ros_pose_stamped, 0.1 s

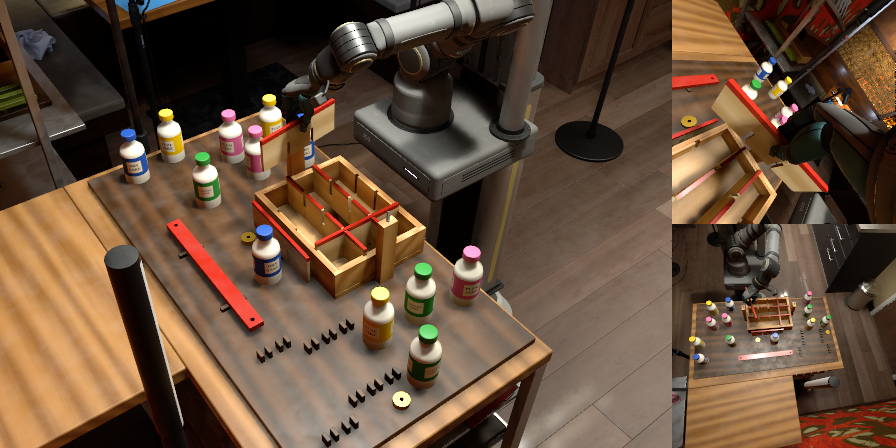R 421 69 223, 0 0 -100, 28 -96 0, 2, tips 13 32 105, 20 48 105, 6 46 106. Base. Camera 992 979 977, -43 -59 -68, -81 58 0
pose: {position: {x: 0.4212, y: 0.0690, z: 0.2227}, orientation: {x: 0.990, y: 0.142, z: 0.001, w: 0.000}}
gripper: {position: 0.0024}
thumb: {thumb_x: 0.0130, thumb_y: 0.0320, thumb_z: 0.1048}
index: {index_x: 0.0204, index_y: 0.0475, index_z: 0.1053}
middle: {middle_x: 0.0058, middle_y: 0.0465, middle_z: 0.1057}
base: {forward: 0.0000, left: 0.0000, turn_left: 0.000}

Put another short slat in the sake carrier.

pose: {position: {x: 0.4065, y: 0.0987, z: 0.1774}, orientation: {x: 1.000, y: 0.029, z: -0.002, w: -0.002}}
gripper: {position: 0.0000}
thumb: {thumb_x: 0.0136, thumb_y: 0.0385, thumb_z: 0.1029}
index: {index_x: 0.0199, index_y: 0.0451, index_z: 0.1045}
middle: {middle_x: 0.0054, middle_y: 0.0433, middle_z: 0.1043}
base: {forward: 0.0000, left: 0.0001, turn_left: 0.000}
